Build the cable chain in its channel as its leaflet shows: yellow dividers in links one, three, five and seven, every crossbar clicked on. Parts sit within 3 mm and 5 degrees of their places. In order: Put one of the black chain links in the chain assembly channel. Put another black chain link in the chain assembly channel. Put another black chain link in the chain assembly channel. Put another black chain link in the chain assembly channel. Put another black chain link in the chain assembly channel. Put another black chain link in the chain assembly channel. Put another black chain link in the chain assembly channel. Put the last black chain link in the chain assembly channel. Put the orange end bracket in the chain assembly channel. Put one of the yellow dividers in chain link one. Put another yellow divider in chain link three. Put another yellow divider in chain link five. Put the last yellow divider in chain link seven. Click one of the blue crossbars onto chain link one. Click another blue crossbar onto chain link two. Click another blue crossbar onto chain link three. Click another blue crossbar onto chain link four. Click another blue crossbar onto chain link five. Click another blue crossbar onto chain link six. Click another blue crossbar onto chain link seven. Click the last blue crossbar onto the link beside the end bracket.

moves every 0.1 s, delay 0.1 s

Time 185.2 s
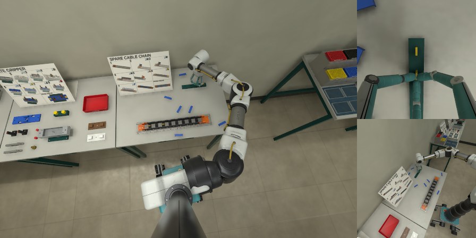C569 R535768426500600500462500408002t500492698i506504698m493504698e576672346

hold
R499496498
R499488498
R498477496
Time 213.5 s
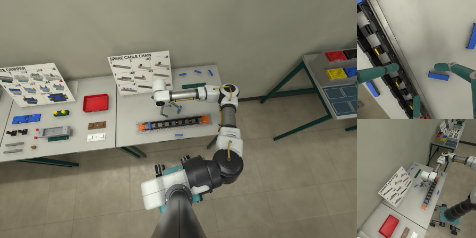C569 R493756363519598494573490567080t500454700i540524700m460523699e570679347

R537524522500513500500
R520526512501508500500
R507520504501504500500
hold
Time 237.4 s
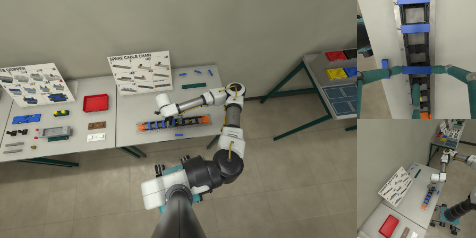C569 R491757342520598502540490591048t500463699i532520700m486508695e567677349

R489517499
hold
hold
hold
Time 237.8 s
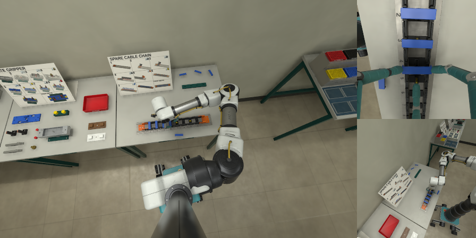C569 R488761343519598503535490593048t500463699i533520700m486508695e564679349

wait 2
R500501498
R500503498500501500500
R500506498
R500508499
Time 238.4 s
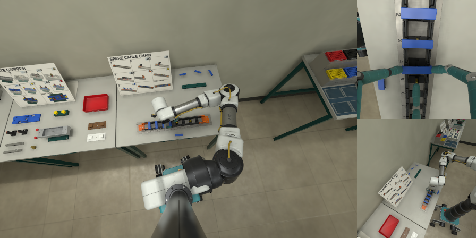C569 R488762342519598503536490593048t500463699i533520700m486508695e565680348

R500508499
R499508499i485479495
R499506499
R499505499
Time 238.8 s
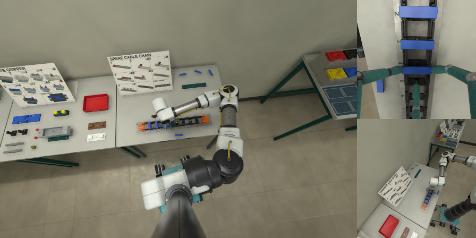C569 R488765343519598503536490593048t500463699i532520700m486508695e564681348

R499504499
hold
R500501499
R500498499
R500496499
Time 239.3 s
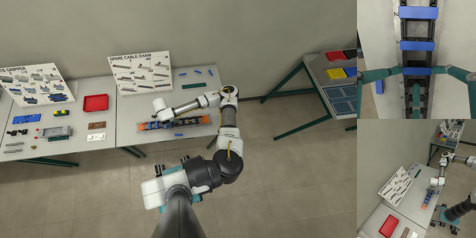C569 R488765343519598503536490593048t500463699i532521700m486508695e564681348

R499495498
hold
R499496498
hold
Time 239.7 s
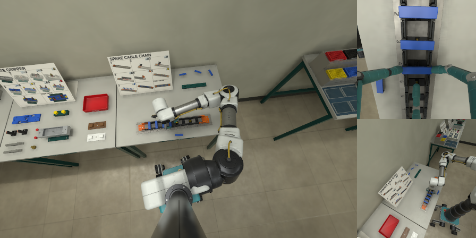C569 R488765342519598503536490593048t500463699i532520700m486508695e564681348

hold
hold
R500501499
R500502499t500512498i487487497
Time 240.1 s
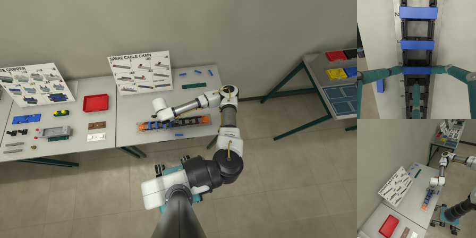C569 R488764342519598503536490593048t500463699i532520700m486508695e564681348

R500503499t500504499i496495499
Rt500499500i501500500m499500500
Rt500499500i502500500m499501500
Rt500498500i502500500m498501500
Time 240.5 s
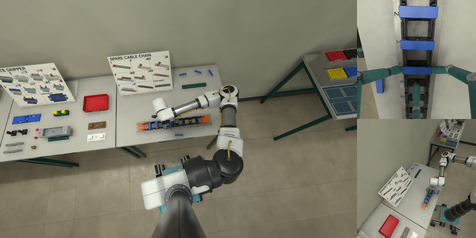C569 R488765343519598503536490593051t500461699i534522700m486508695e565681348

Rt500498500i502500500m497502500
Rt500494500i505501500m492504501
Rt500490500i509503500m481511503
Rt500494500i506502500m480512503
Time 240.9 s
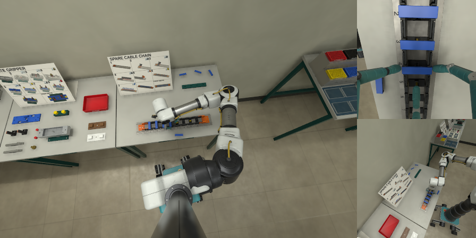C569 R488765343519598503536490593067t500454699i539524700m476514697e565681348

Rt500499500i502500499m485509502
Rt500502500i498499500m493504501
hold
hold
hold
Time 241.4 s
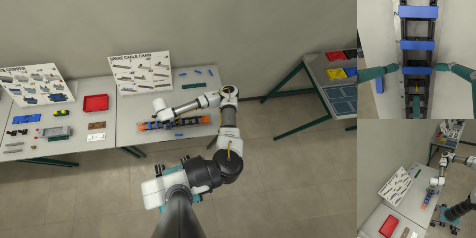C569 R488765343519598503536490593079t500453699i540524700m461523699e565681348

R499497499
R499491499500494500500
R497484501500485500500
R493481507500468500500e498481505
R488481514501451500500e497478506
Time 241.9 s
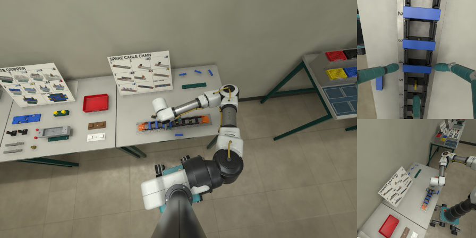C569 R488762343518598505523490597079t500453699i540524700m461523699e564679349

R483484520501436500500e497476506
R480487523501428499500e500477505
R478490524500425499500e504477504
R480492522500424499500e509477502
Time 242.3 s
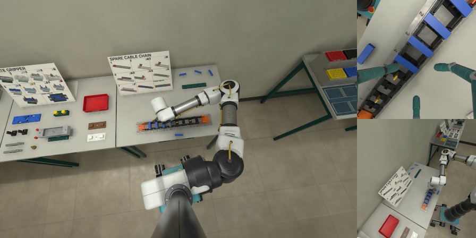C569 R482758351510598517454490588079t500453699i540524700m461523699e563672351

R489494508500424500500e522480498
R500495491501423500500e534482494
R512498476501423500500e543483490
R517498469501423500500
